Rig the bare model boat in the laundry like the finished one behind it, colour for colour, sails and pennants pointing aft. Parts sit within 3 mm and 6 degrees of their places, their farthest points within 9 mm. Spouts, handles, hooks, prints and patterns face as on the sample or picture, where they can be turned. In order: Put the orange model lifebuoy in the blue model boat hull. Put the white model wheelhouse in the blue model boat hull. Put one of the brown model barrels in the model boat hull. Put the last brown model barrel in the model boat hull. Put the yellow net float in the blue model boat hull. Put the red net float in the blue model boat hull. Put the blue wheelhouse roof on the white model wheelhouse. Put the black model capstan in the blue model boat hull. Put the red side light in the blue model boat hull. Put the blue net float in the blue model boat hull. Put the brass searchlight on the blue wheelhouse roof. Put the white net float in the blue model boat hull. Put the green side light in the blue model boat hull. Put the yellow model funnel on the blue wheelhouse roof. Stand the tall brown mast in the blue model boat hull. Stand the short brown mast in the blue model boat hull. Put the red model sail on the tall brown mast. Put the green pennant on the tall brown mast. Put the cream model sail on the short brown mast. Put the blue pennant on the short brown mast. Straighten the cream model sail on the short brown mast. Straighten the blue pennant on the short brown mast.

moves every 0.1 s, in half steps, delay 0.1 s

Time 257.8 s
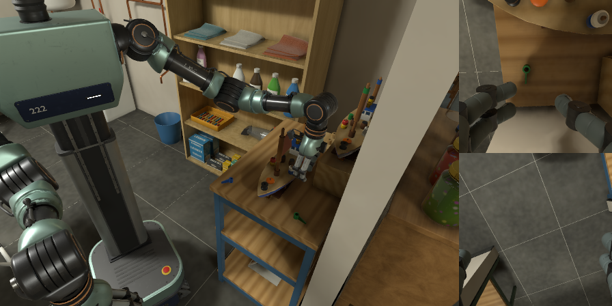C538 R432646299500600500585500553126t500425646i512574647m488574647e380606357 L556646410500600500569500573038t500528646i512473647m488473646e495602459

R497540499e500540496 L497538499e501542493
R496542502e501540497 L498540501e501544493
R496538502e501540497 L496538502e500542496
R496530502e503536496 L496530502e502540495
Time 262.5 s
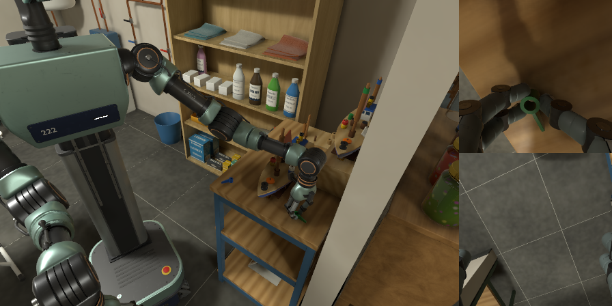C538 R432660299500600500585500553126t500425646i512574647m488574647e380621357 L556689403496600498592504540008t500511645i512487646m488484646e491623448

L487456488502466499500m500512495
L488458486502462499500
L486460487500460500500
L487462488500462500500
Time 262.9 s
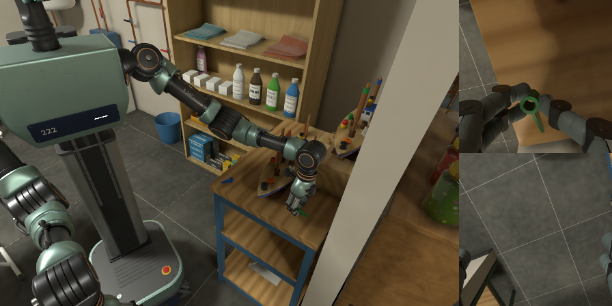C538 R432660299500600500585500553126t500425646i512574647m488574647e380621357 L554679401498600499579502561007t500510645i512487646m488485646e491623450

L487462488502462499500
L486462487502462499500
L486460485500462500500
L485460488500460500500
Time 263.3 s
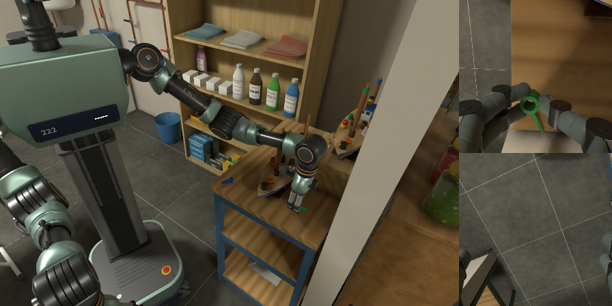C538 R432660299500600500585500553126t500425646i512574647m488574647e380621357 L552672398499600499559501581007t500510645i512487646m488485646e491622449

L486462487502460499500
L487464488502462499500
L487464488502466499500
L488468490499470498500
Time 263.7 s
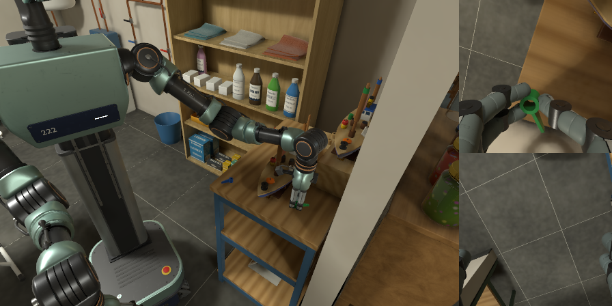C538 R432660299500600500585500553126t500425646i512574647m488574647e380621357 L549664395499600500534500594007t500510645i512487646m488485646e492622448

L489476492499476498500
L492482497500484500500
R498498501 L495490498500492500500
hold
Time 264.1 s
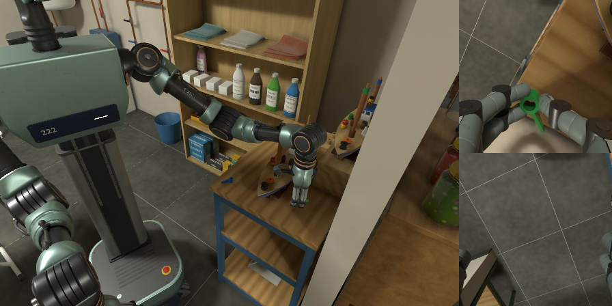C538 R432660299500600500585500553126t500425646i512574647m488574647e380621357 L548659393500600500517500599007t500510645i512487646m488485646e492621447

hold
hold
R496496502 L496494502
R496488502e500488496 L496486502e501490493
R496476502e500476496 L498476501e501478493
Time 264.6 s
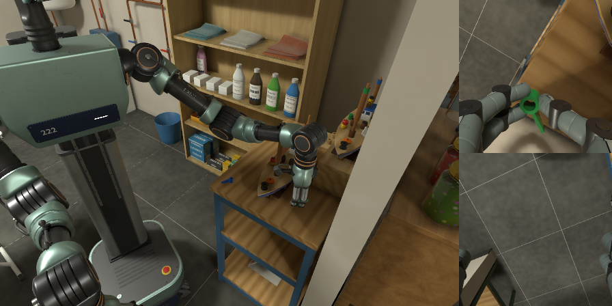C538 R432659299500600500585500553126t500425646i512574647m488574647e380621357 L548659393500600500515500599007t500510645i512487646m488485646e492621447

R497464499e500464496 L498464501e499466494
R496456502e500456496 L496456502e499460494
R496448502e502452495 L496446502e501454493
R496446502e502452495 L496444502e501454493
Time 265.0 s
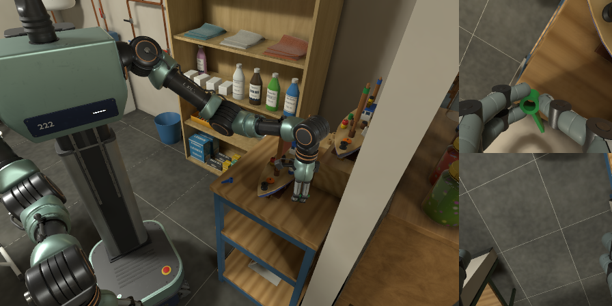C538 R432653299500600500585500553126t500425646i512574647m488574647e380614357 L548652393500600500516500599007t500510645i512487646m488485646e492615447

R498450501e502452495 L498448501e501456493
R496460502e500456496 L496458502t500485493i500514494e499458494
R496458502e500454496 L496456502e499456494
R496454500e500452496 L496454502e499456494
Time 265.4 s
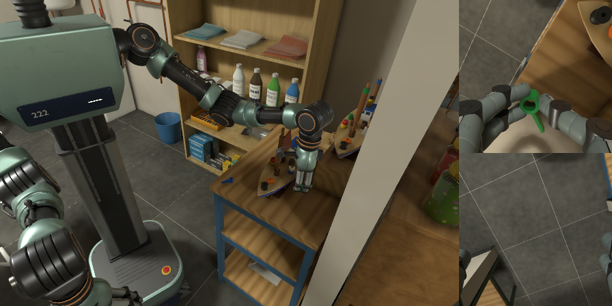C538 R432643299500600500585500553126t500425646i512574647m488574647e381605357 L548642393500600500516500599007t500510645i512487646m488485646e492606447

R496454500e500452496 L496454502e499456494
R496456502e500452496 L496454502e499456494
R496456502e501454497 L496454502e498456492
R498456501e501454497 L497456499e498456492
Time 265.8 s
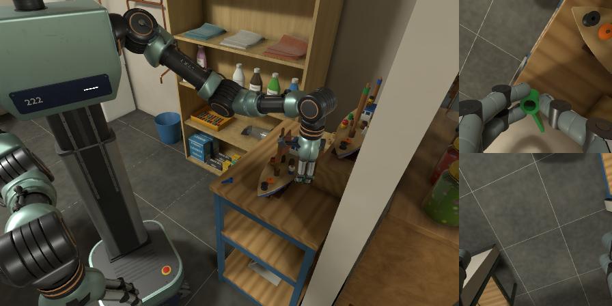C538 R432634299500600500585500553126t500425646i512574647m488574647e381596357 L548633393500600500516500599007t500510645i512487646m488485646e492596447

R498456501e500454496 L498456501e498458492
R496458502e500456496 L496456502e499458494
R496456502e500454496 L496454502e499456494
R496456502e500454496 L496454502e499456494
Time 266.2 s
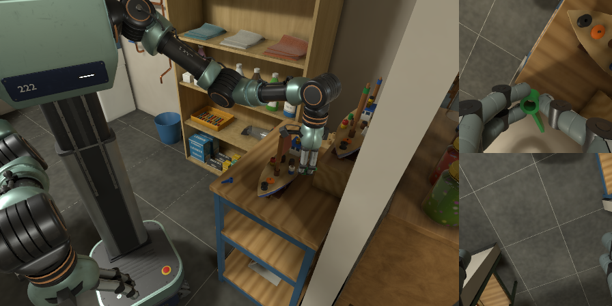C538 R432625299500600500585500553126t500425646i512574647m488574647e381587357 L548624393500600500516500599007t500510645i512487646m488485646e492587447

R496454502e500454496 L496454502e499456494
R496456502e500454496 L496454500e499458494
R496458500e500454496 L496456500e499458494
R496458500e500454496 L496458502e499456494
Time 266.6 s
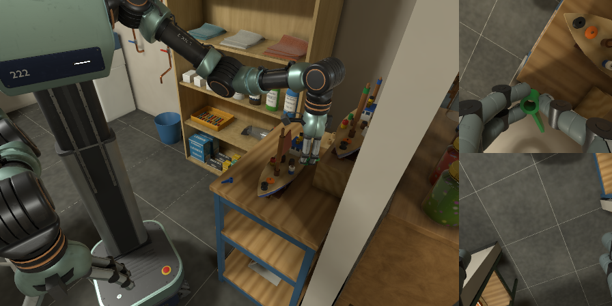C538 R432617299500600500585500553126t500425646i512574647m488574647e381578357 L548616393500600500516500599007t500510645i512487646m488485646e492579447

R496466500e498456496 L496466502e497460495
R496476502e499466498 L496476502e496468493
R496488502 L496486502
hold
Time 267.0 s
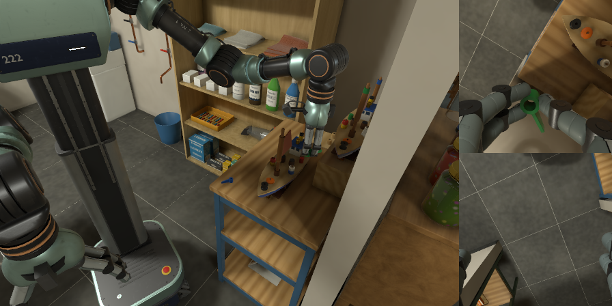C538 R432609299500600500585500553126t500425646i512574647m488574647e380570357 L548608393500600500516500599007t500510645i512487646m488485646e492571447

hold
hold
hold
hold
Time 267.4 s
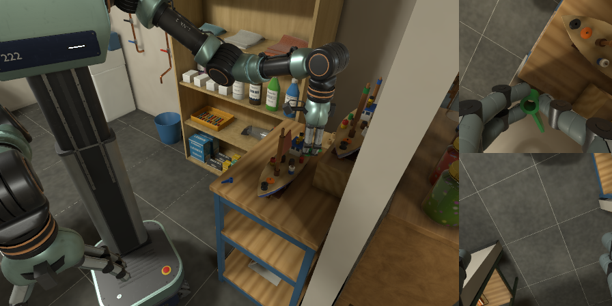C538 R432609299500600500585500553126t500425646i512574647m488574647e380570357 L548608393500600500516500599007t500510645i512487646m488485646e492570447

B498502499
B492507496
B485513492
B478519488
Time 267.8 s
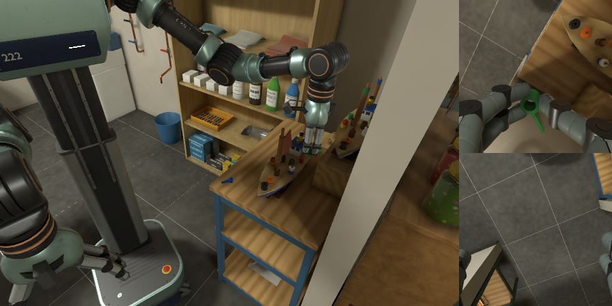C538 R431609300500600500585500552126t500425646i512574647m488574647e380570359 L548608393500600500516500599007t500510645i512487646m488485646e492570448

B471524484
B465529482
B459534479
B456538476
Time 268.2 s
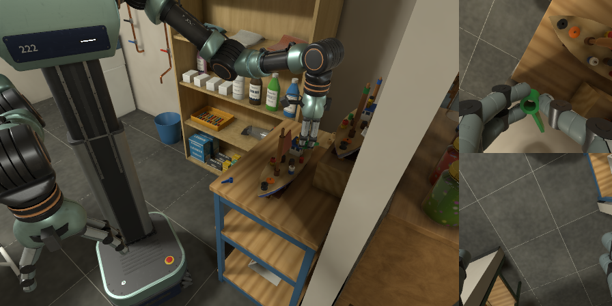C538 R427609312500600500587500549126t500425646i512574647m488574647e379570373 L548608401500600500520500598007t500510645i512487646m488485646e495570458

B452541473
Lt500486494m500513495 B450543472
B447546471
B446547471
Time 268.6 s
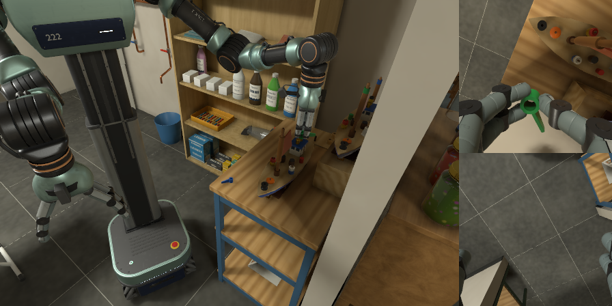C538 R421609337500600500591500541126t500425646i512574647m488574647e378570398 L549608415500600500529500596007t500510645i512487646m488485646e500570474

B445547471
L497498500 B444548470
B447545471
B450543472
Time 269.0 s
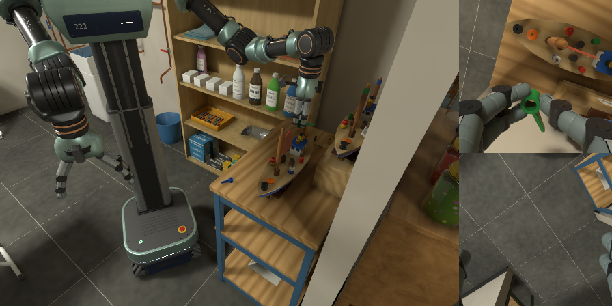C538 R417609364500600500594500533126t500425646i512574647m488574647e379570428 L551608430500600500537500593007t500511645i512488646m488485646e507570492

B453541474
B456538476
B459534478
B465529481
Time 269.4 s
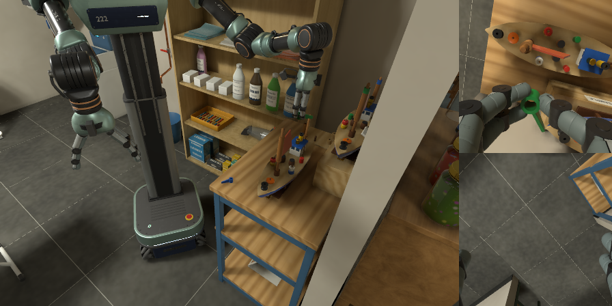C538 R415609383500600500596500527126t500425646i512574647m488574647e382570453 L553608440500600500543500590007t500511645i512488646m488485646e515570507

B471524485
B477520487
B484513491
B491508495
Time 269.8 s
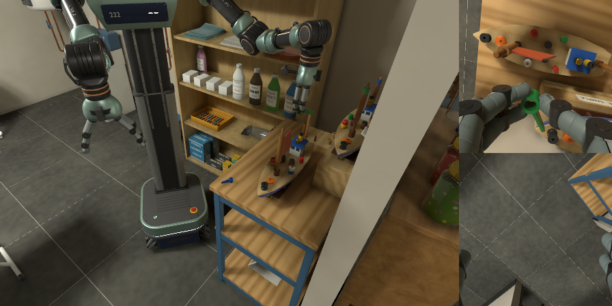C538 R415608399500600500598500522126t500425646i512574647m488574647e385570469 L556608449500600499548501588007t500511645i512488646m488485646e520570517

hold
hold
hold
hold
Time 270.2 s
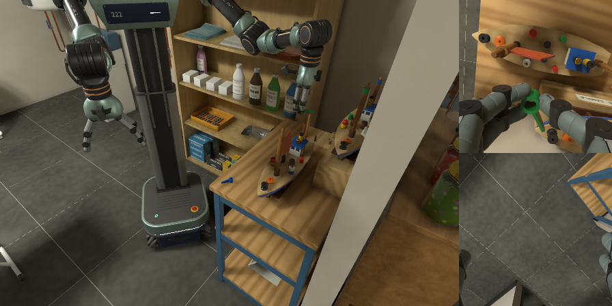C538 R415609400500600500598500521126t500425646i512574647m488574647e386570472 L556608449500600500548500588007t500511645i512488646m488485646e521570518

hold
hold
hold
hold
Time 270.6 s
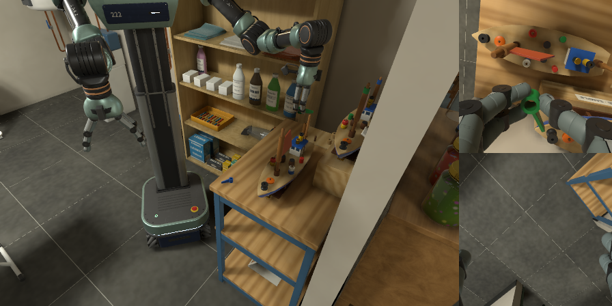C538 R415608400500600500598500521126t500425646i512574647m488574647e386570472 L556608450500600500548500588007t500511645i512488646m488485646e522570519

hold
hold
L493498502500494500500
L492500500500486500500
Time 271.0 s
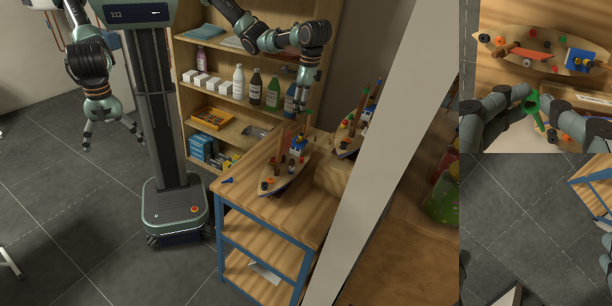C538 R415609400500600500598500521126t500425646i512574647m488574647e386570472 L556608449500600500548500588007t500511645i512488646m488485646e522570519

L487502499499478499500
L484502496499470499500
L483502495497466500500
L481502493497464500500
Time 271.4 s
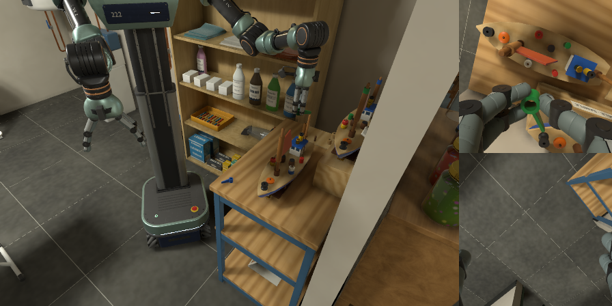C538 R415609400500600500598500521126t500425646i512574647m488574647e386570472 L554609448501600499531501595007t500511645i512488646m488485646e521571519

L481504493500462500500
L481504493500462500500
L480504495497462500500
R497498503 L481504496497462500500
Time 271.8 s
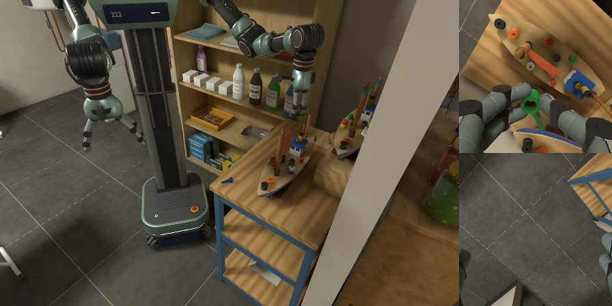C538 R415609400500600500598500521126t500425646i512574647m488574647e386570472 L551610447501600499507501600007t500511645i512488646m488485646e519573518

L481504496497462500500
L481504493499462499500
L481504493500462500500
L481504493499462501500
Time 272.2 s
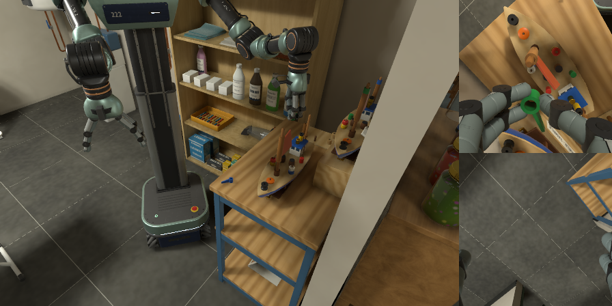C538 R415609400500600500598500521126t500425646i512574647m488574647e386570472 L547612445502600497477503597007t500511645i512488646m488485646e517575518

L483508495497466500500
L484510496497470500500
L487514499499478501500
L492514500500486500500
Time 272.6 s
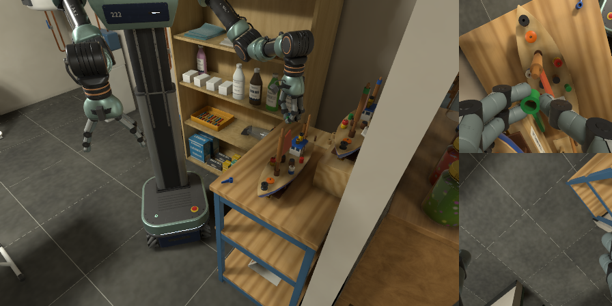C538 R415609400500600500598500521126t500425646i512574647m488574647e386570472 L544614443502600496454504589007t500511645i512488646m488485646e515576517

L494510500
L496502502499498499500
hold
hold
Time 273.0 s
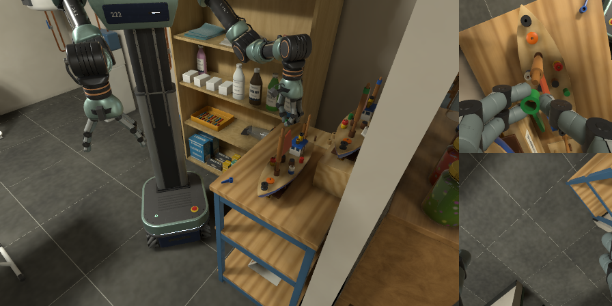C538 R415609400500600500598500521126t500425646i512574647m488574647e386570472 L544617443502600496450504587007t500511645i512488646m488485646e513577517

hold
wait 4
L493498502
L487500499
L484502499501498501500
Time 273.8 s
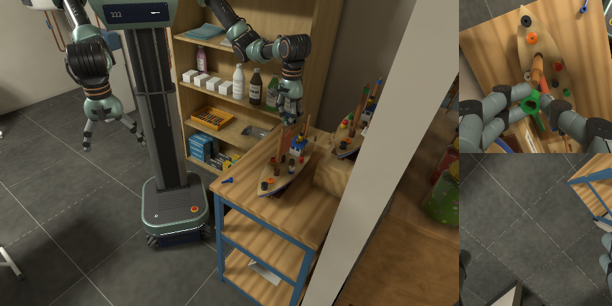C538 R415609400500600500598500521126t500425646i512574647m488574647e386570472 L544616443502600496450504587007t500511645i512488646m488485646e513578517

L484502499
L487502499
L490504499
L494508500
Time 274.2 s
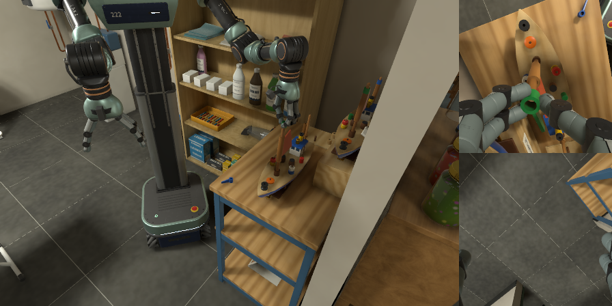C538 R415609400500600500598500521126t500425646i512574647m488574647e386570472 L541618442501600497449503586007t500511645i512488646m488485646e512578517

L496516502
L497520503
L496522502500500497500
L496526502
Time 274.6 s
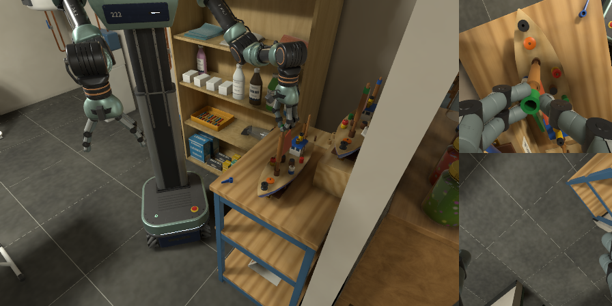C538 R415609400500600500598500521126t500425646i512574647m488574647e386570472 L541622442502600497449503586007t500511645i512488646m488485646e511579517

L494528500
L497526500500500500500
L497522500
L497514503
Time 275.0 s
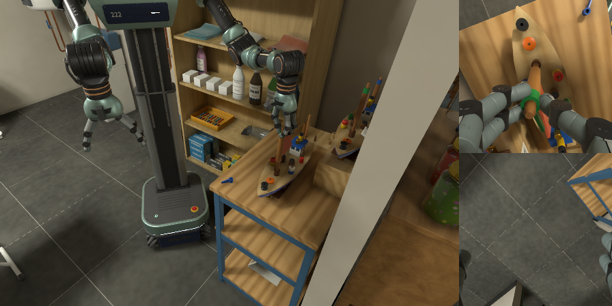C538 R415609400500600500598500521126t500425646i512574647m488574647e386570472 L540628442502600497449503586007t500511645i512488646m488485646e509581517

hold
Lt500485493i500512496
hold
L499506501
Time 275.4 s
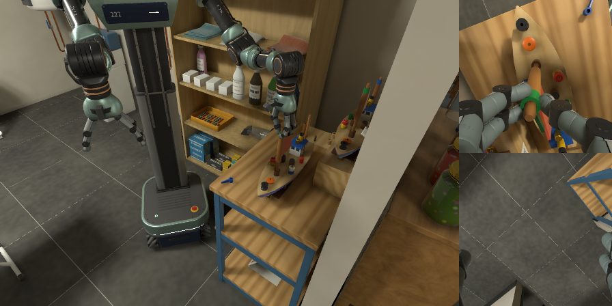C538 R415609401500600500598500521126t500425646i512574647m488574647e386570472 L540628442503600497449504586007t500510645i512488646m488486646e509581517

L499502501
L501498501
hold
L499498501
